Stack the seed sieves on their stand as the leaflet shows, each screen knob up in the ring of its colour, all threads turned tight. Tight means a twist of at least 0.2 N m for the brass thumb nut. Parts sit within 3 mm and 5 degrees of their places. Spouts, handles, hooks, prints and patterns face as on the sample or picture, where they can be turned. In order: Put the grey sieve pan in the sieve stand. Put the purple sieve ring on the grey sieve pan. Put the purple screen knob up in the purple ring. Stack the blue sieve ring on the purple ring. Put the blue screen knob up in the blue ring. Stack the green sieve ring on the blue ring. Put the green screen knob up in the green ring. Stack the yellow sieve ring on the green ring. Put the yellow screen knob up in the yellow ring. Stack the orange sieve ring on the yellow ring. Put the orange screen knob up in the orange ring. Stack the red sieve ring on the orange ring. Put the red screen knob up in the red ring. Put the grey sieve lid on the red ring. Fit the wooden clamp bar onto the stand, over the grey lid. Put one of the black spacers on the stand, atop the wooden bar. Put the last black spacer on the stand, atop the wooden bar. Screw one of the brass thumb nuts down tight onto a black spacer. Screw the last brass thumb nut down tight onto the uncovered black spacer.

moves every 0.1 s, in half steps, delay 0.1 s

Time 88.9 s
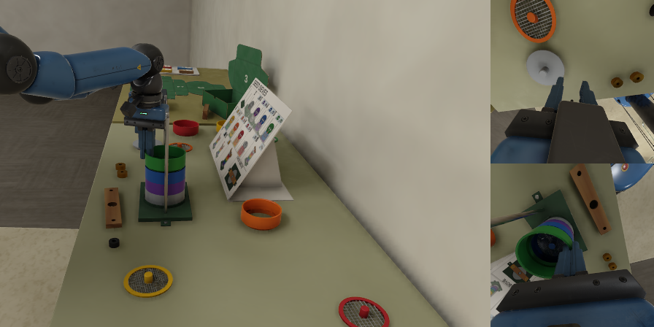C522 R451596482500600500400500505004e409532415 L429606559500600500485500401034e380560497

hold
hold
hold
R499502498500500502518
R499500498 L500500502500500500508
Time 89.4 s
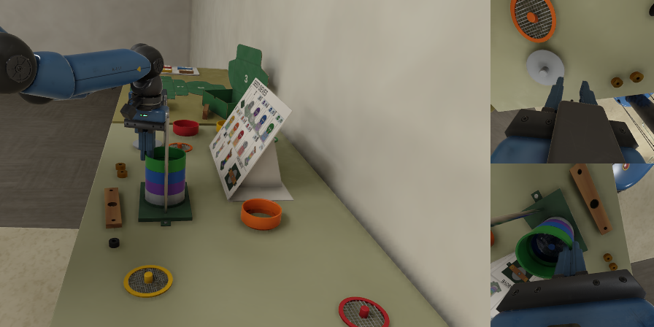C522 R451597483500600500400500505004e409532414 L429606559500600500485500401034e380560497

R499486498 L503498513
R500470500 L506498526
R500460500 L504498532
R499454498 L505498530
R488446489500502500500 L504498517
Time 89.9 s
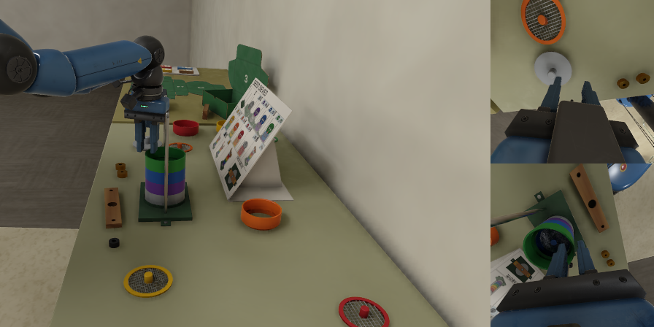C522 R451589482500600500400500505022e409533414 L430606566500600500485500401042e382555502

R477446476
R464488454500504500500
R458538436
R472566425498504500500
R493570420 L500498500
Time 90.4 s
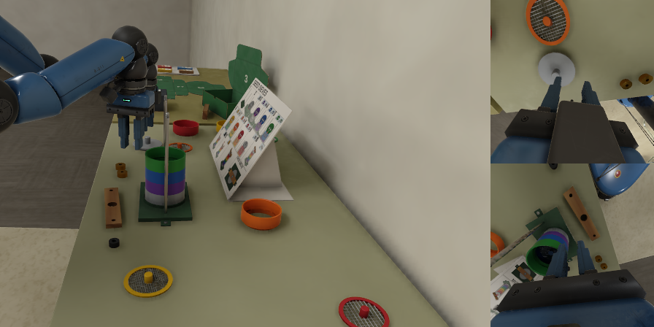C522 R443590469501600500400501508022e402552403 L430606566500600500485500401042e382555503

R513564417500502502500
R528556414500502502500
R535546412
R538540408
R538534407
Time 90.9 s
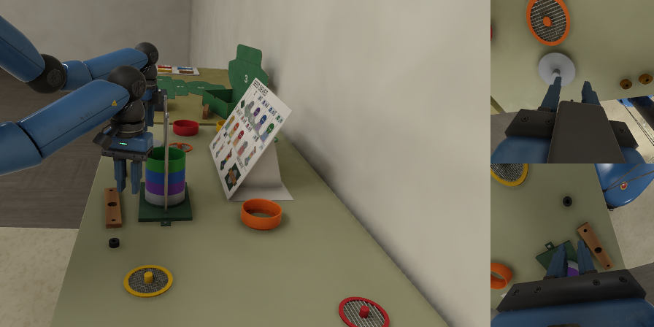C522 R450605445500600500400500509022e400566386 L430605567500600500485500401042e382555503

R538528407
R537522404498502500500
R537520402
R537518402
R537514402
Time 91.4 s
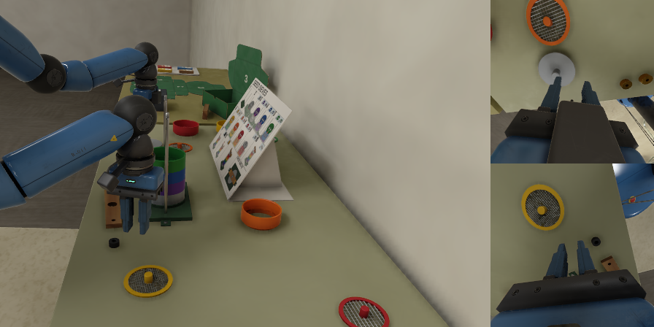C522 R461611418500600500401500510022e400572371 L430605567500600500485500401042e382555503

R535512402500502500500
R534512399
R534508399
R532506399
R532504399
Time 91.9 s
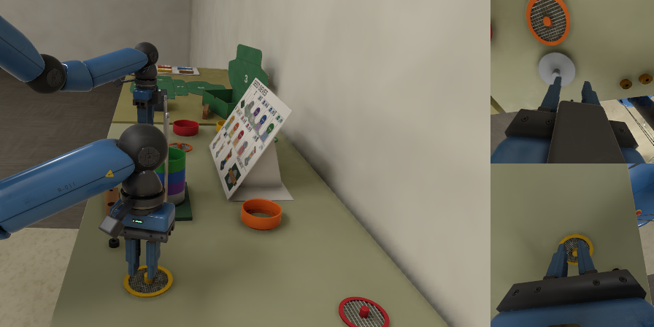C522 R471614390500600500401500511022e400575359 L430605567500600500485500401042e382555503

R530502398
R527498400498502500500
R527496400
R527494404
R522492413
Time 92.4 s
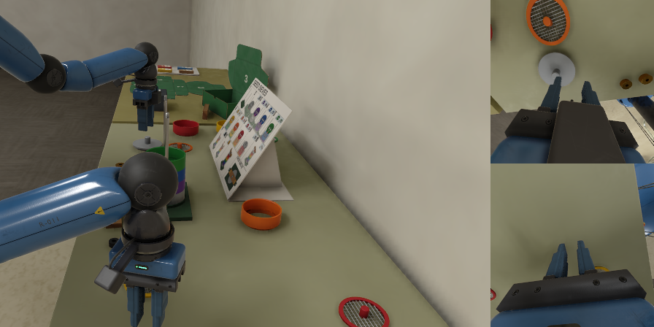C522 R479614363500600500401500512022e403575351 L430605567500600500485500401042e382555503

R515492434
R511492455
R506494477
hold
R500500500500502500500
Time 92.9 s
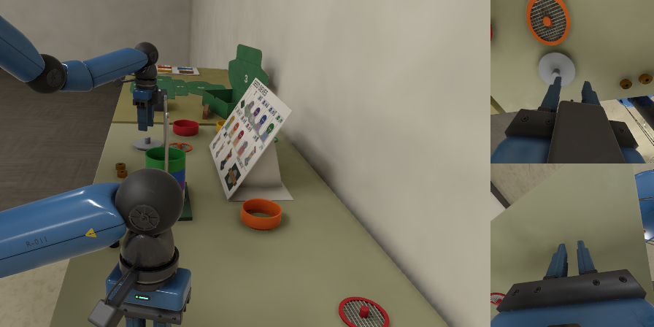C522 R482612352500600500401500512022e405574347 L430605567500600500485500401042e382555503

hold
hold
hold
B500503498
B501510494
B503518490
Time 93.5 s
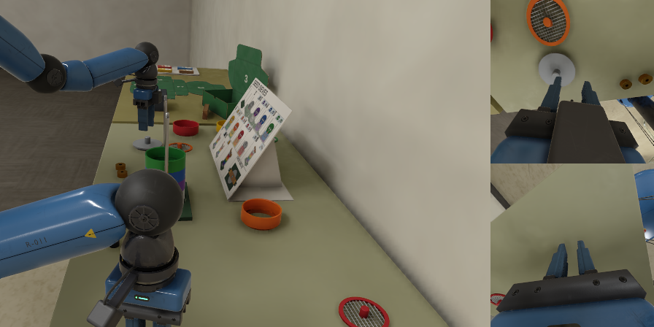C522 R481612352500600500401500514022e404574348 L432605567500600501484501401042e383555504

B504525486
B505532482
R499498504 B506538478
B507544475
B508548472
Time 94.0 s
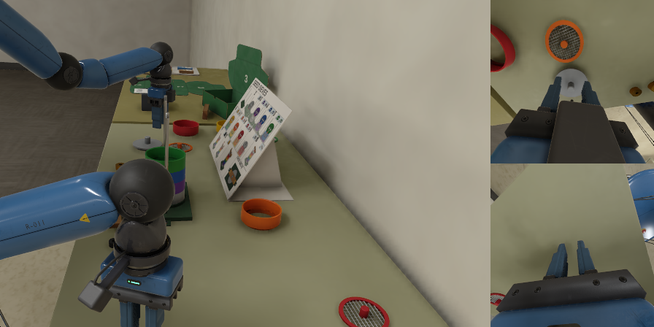C522 R477612360500600500402500521022e400574362 L443605578500600500477500403042e390555519

B509553470
B509557467
B510560465
B511562464
B511564463
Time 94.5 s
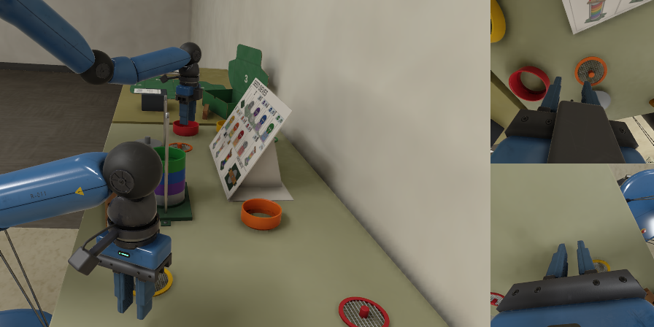C522 R471612375500600500406500533022e395574386 L466605596500600500465500406042e406555543

B511565462
B512565462
B512564463
B511563464
B510561465
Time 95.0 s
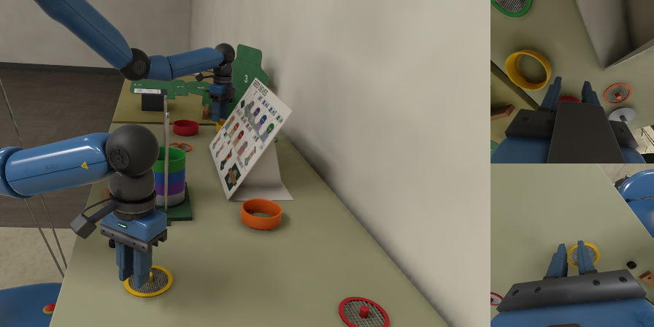C522 R467612392500600500412500547022e393574414 L494606611500600500451500413042e426555568

B509557467
B509553469
B508549472
B507544474
B506538478
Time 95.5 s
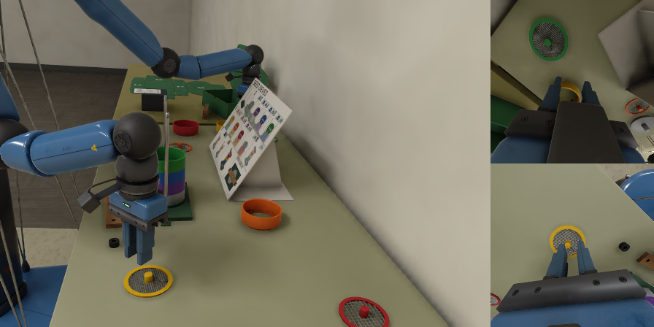C522 R465612406500600500418500557022e394574437 L517606621500600500442500419042e445555585

B505533481
B504526485
B503519489
B502512493
hold
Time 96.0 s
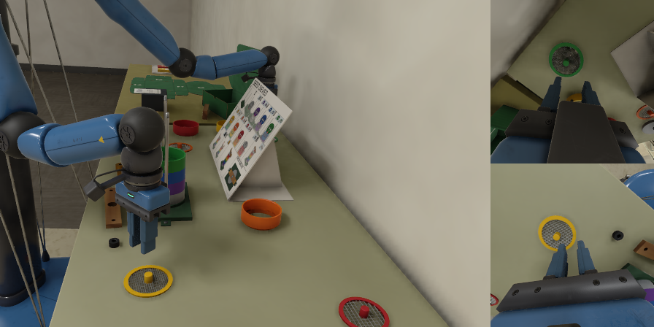C522 R465612413500600500421500561022e396574447 L528606624500600500437500422042e455555593

hold
hold
hold
hold
hold
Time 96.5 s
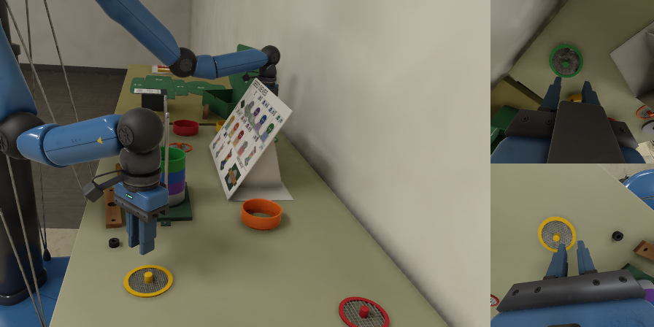C522 R464612412500600500421500561022e396574447 L528605623500600500437500422042e455555592

hold
hold
hold
L510510501
L522524503
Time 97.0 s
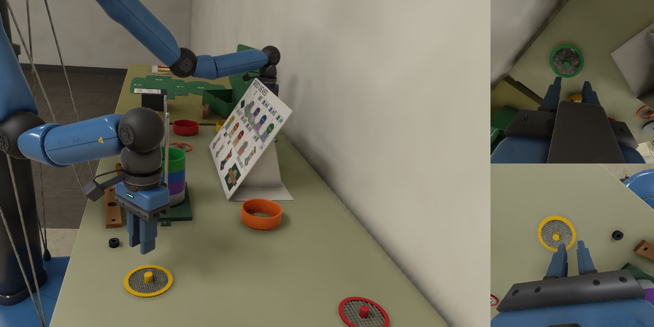C522 R464612412500600500421500561022e396574447 L529606624500600500437500422042e456554593

L526532504
L526530504
L516520502
L506508500
L500502500
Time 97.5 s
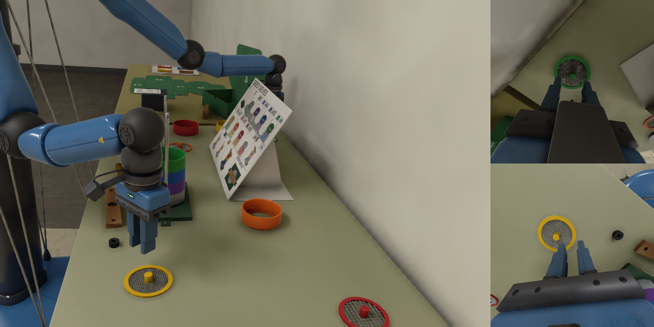C522 R465612412500600500421500561022e396574447 L534613624500600500437500422042e461548594

hold
hold
hold
L500520500
L500538500
L500540500
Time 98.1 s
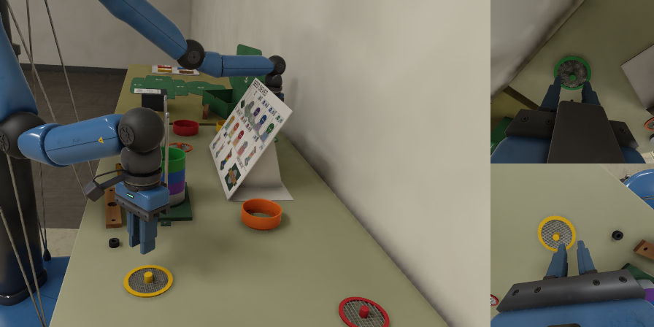C522 R465612412500600500421500561022e396574447 L534616625500600500437500422042e461547594

L500534502500500500460
L500524500500500500460
L500514500500500500460
L500506500500500500467
hold
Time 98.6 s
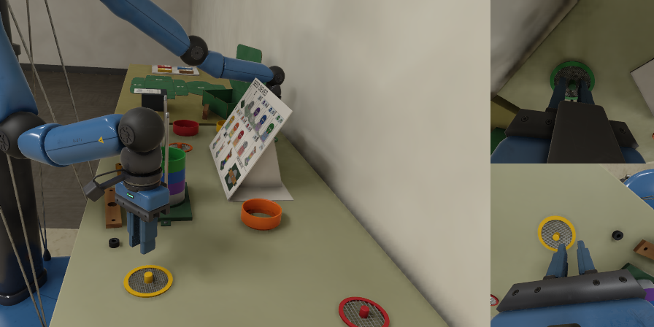C522 R465612412500600500421500561022e396574447 L534623625500600500437500422015e463544595

hold
hold
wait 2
L498480500
L495462497
L480462489
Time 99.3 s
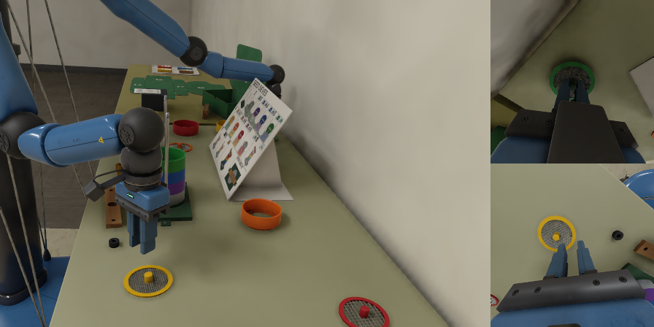C522 R465612412500600500421500561022e396574447 L534619625500600500437500422014e461547595

L464470479
L461478476
L468484480500502500500
L482492489
hold
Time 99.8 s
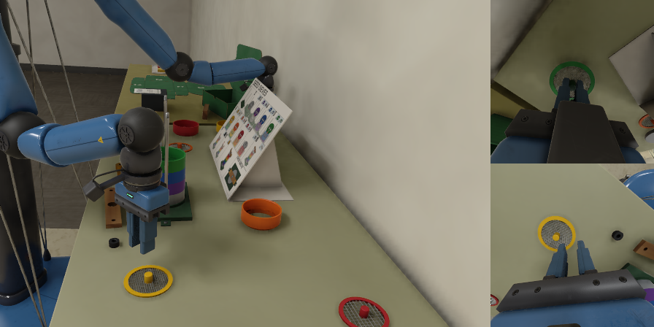C522 R465612412500600500421500561022e396574447 L526614619500600500437500423014e452559590

hold
hold
hold
R500496500 L500496500
R500490500e500490500 L500490500e500490500
